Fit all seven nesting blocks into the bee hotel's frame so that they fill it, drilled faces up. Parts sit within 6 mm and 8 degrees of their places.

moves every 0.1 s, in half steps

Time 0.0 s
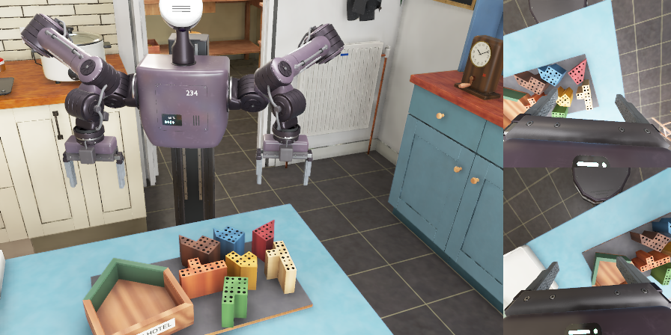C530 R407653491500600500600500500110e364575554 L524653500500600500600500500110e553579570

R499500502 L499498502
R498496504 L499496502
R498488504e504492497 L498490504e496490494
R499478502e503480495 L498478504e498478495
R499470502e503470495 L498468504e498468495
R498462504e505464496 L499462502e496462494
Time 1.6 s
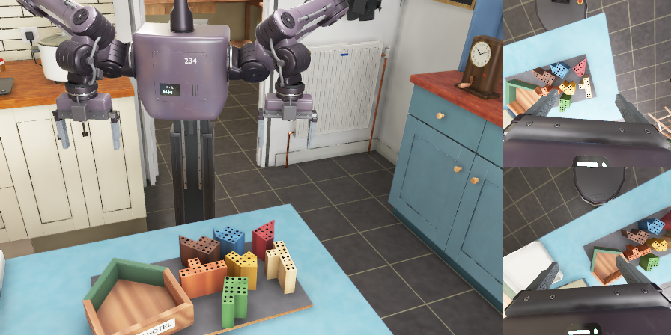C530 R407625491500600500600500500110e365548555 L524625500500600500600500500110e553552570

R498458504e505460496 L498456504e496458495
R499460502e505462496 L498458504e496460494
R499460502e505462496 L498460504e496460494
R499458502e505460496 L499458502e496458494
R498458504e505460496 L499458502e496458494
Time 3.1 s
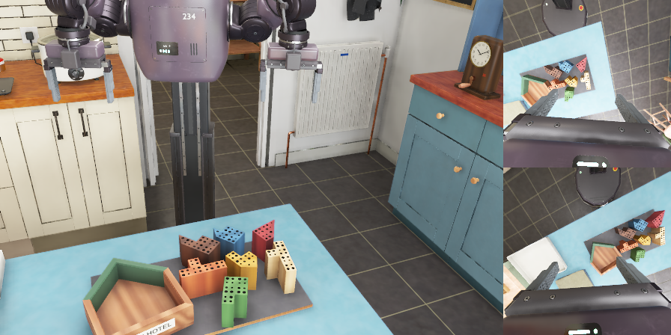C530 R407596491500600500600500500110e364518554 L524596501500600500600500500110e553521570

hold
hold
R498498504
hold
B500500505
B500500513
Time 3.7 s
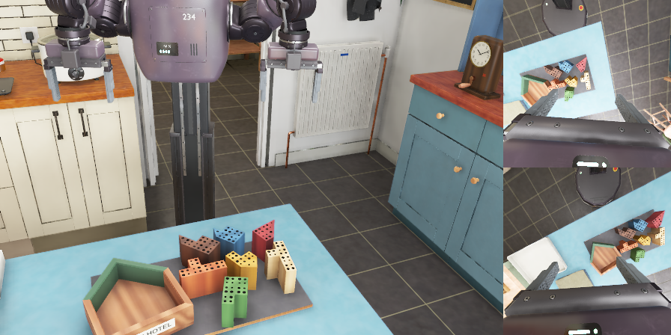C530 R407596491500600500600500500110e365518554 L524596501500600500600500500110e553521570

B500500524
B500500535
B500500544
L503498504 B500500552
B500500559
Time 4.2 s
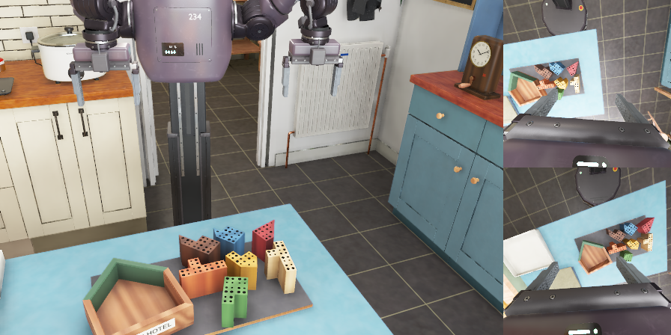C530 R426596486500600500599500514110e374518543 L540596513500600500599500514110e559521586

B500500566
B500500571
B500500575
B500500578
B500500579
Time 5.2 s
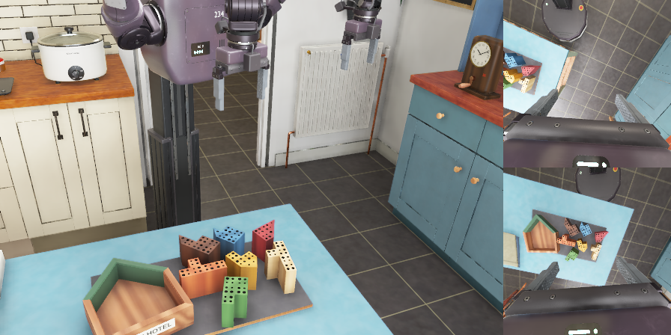C530 R499596494499600500576501565110e426518515 L582596578500600500576500565110e558521650

B500500556
B500500549
B500500540
B500500530
B500500519
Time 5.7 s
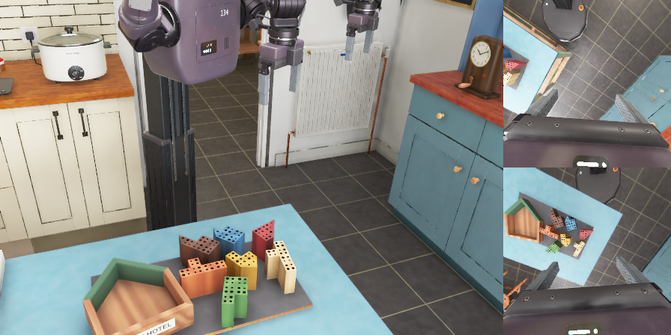C530 R520596505499600500564501577110e444518512 L587596602500600500564500577110e551521668

B500500509
hold
hold
hold
hold
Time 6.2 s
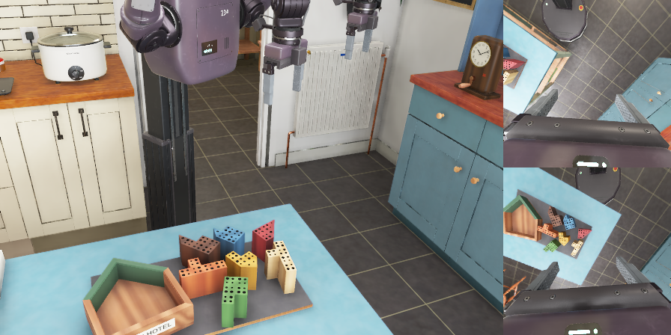C530 R521596506500600500562500578110e445518512 L587596603500600500563500578110e550521669

hold
R497504501500500500462
R497510501
R496528500
R496546500
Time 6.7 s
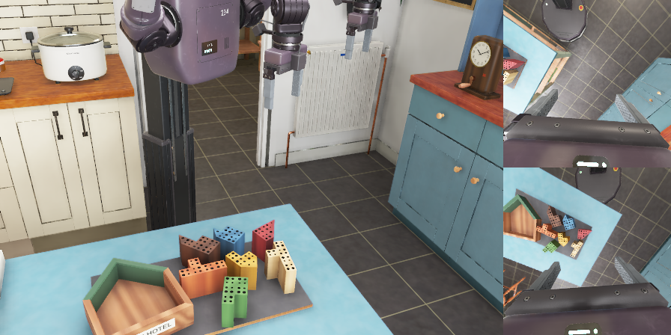C530 R521600506499600500562501578097e446519511 L587596604500600500562500578110e550521670

R497564501
R497576501
R497580501
R496580498
R490582488e510552467
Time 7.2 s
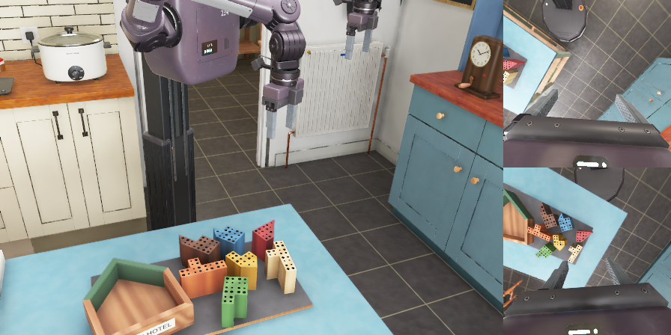C530 R521622505499600500562501578072e448528504 L587596603500600500562500578110e550521670

R480582474501502498500e499564459
R463582449501506498500e483562460
R449580424498508499500e469566459
R440580411498508499500e461570462
R439582408500508500500e460570468
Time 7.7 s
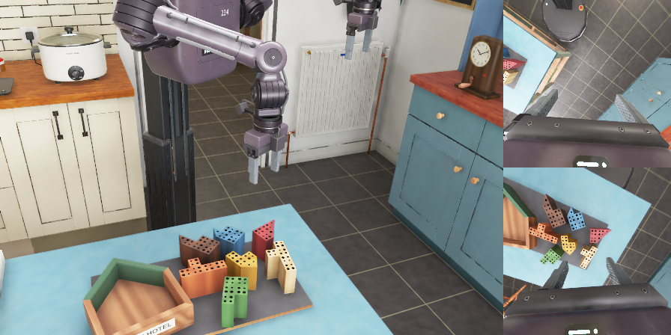C530 R510645487500600500567500574072e441546493 L587596603500600500562500578110e550521670

R442582412500508500500e468570475
R450580422500508500500e476564481
R467580447498506499500e493562487
R481582472
R491580491
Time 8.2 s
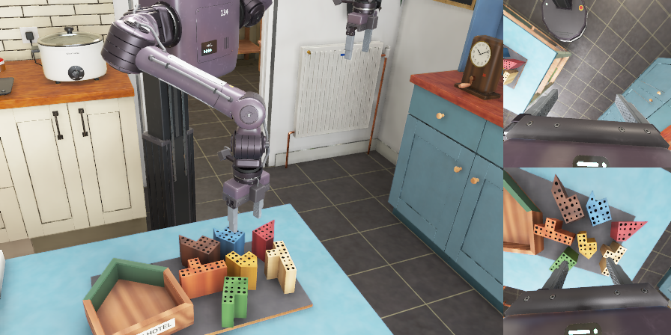C530 R500668472500600500570500571072e436563488 L586596603500600500562500578110e550521670

R497578501
R500578504
R500578504
R499568502
R499552502
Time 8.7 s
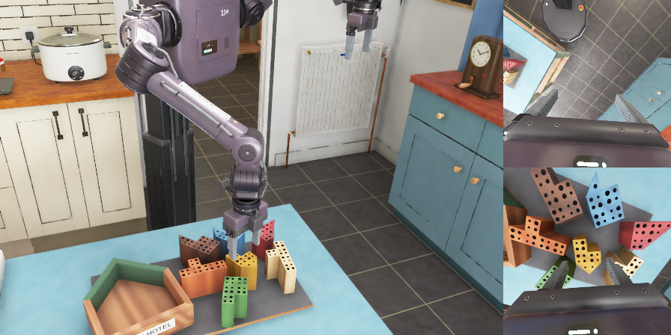C530 R501687472500600500570500571072e441574488 L587596603500600500562500578110e550521670

R497532501e518518505
R499516502e516508504
Re510504503
hold
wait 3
R496496503
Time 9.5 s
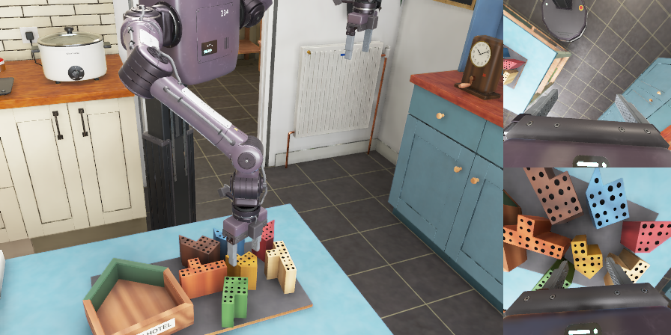C530 R501692472500600500570500571072e443576489 L587596603500600500562500578110e550521670

hold
hold
hold
R498508504
R500518504
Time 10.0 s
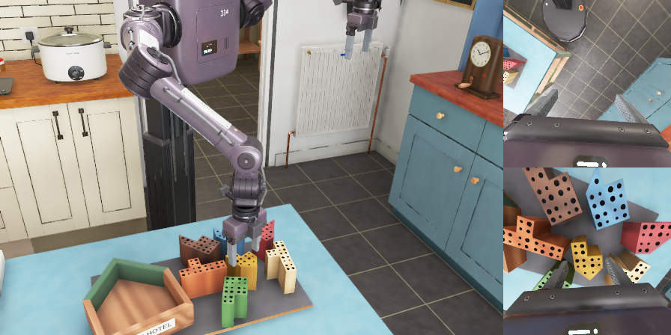C530 R500693472500600500570500571072e443577489 L587596603500600500562500578110e550521670

R500526504
R499528502500500500474
R499518502
R498506504
R497500501
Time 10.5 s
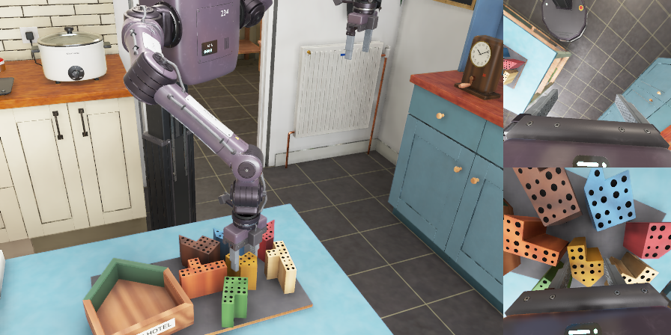C530 R501698472500600500570500571058e445580490 L587596603500600500562500578110e550521670

hold
hold
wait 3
R497486501
R497470501
R499440502e489466495
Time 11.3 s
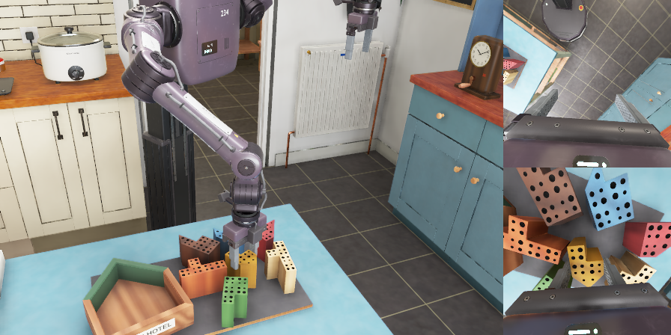C530 R501695472500600500570500571058e444579489 L587596603500600500562500578110e550521670

R498414504e481454493
R496404503500498500500e477448493
R492412503500492500500
R476440499502474501500
R458470494502454501500e463492497
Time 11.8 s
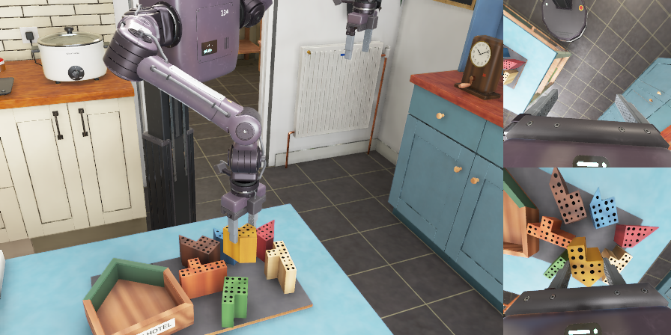C530 R498674472500600500563500577058e435566487 L587596603500600500562500578110e550521670

R438490489500436500500e445500497
R428496487500424500500e436506498
R422498489500418500500e436508503
R424498490500416500500e436512505
R424498490500414500500
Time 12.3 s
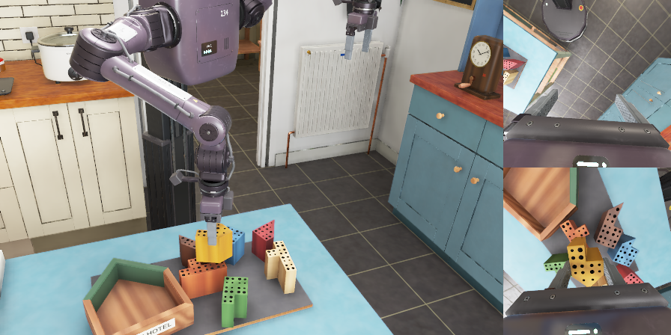C530 R480673468500600500498500600058e417568488 L586596603500600500563500578110e550522670

R424498490500416500500
R425498488498416499500
R424498490498414499500
R424498490500414500500e443514520
R424498490500416500500
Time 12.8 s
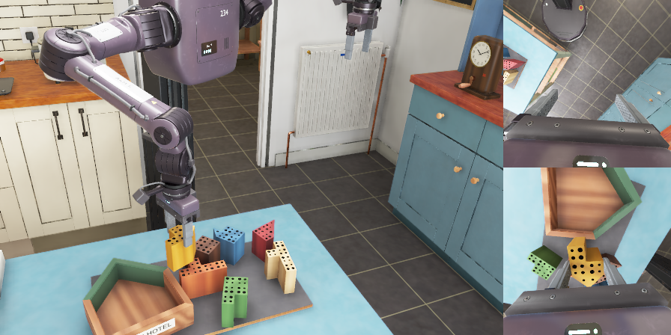C530 R461673465501600500432500574058e398570493 L586596603500600500562500578110e550522669

R424498490499416502500
R427498489500416500500
R426498491500416500500
R426500491498416499500
R427508489498416499500
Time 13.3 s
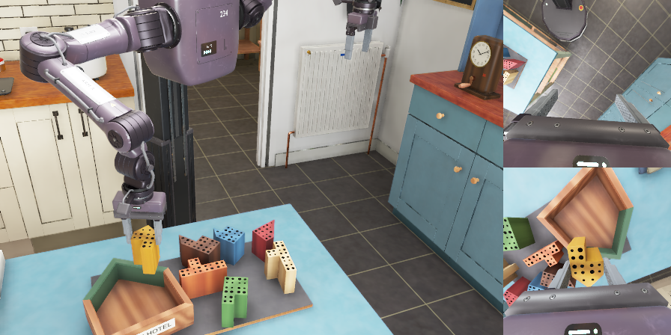C530 R438673461500600500400500495058e383574501 L586596603500600500562500578110e550522669

R429516490500420500500
R445524494500436500500
R462528496498456499500
R479520501497476501500e503494495
R493510501499490502500e508490493
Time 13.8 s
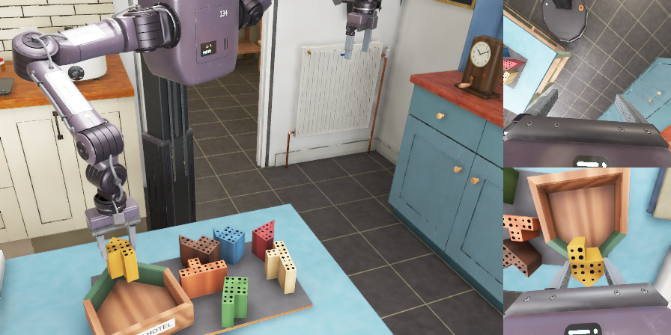C530 R425680459500600500415500447058e379574505 L586596603500600500562500578110e550521669

hold
hold
hold
hold
hold
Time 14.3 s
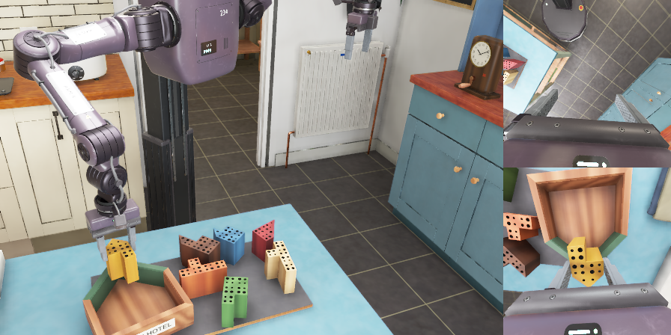C530 R425680458500600500416500446058e379574504 L586596603500600500562500578110e551521669

R500498504
R502498505
hold
hold
hold
R500500504
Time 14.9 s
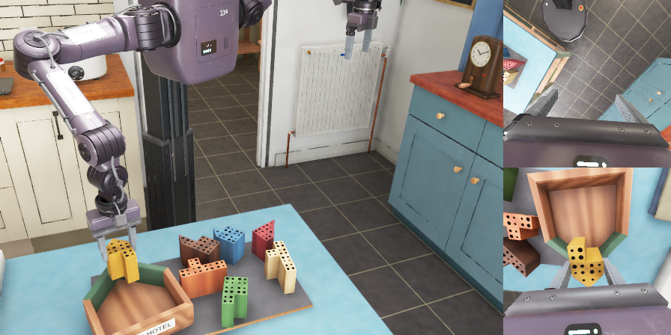C530 R425680459500600500416500446058e379574504 L586596603500600500562500578110e551521669

R499508506499500497500
R499518506
R498528504
R499536502
R500540504
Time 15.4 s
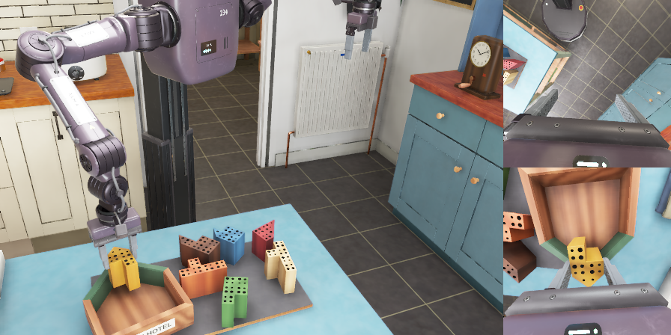C530 R425689459501600500416501446058e382574502 L586596603500600500562500578110e550521669

R500536504
R498530504
R499520502
R501512503500500500510
R501504503500500500509
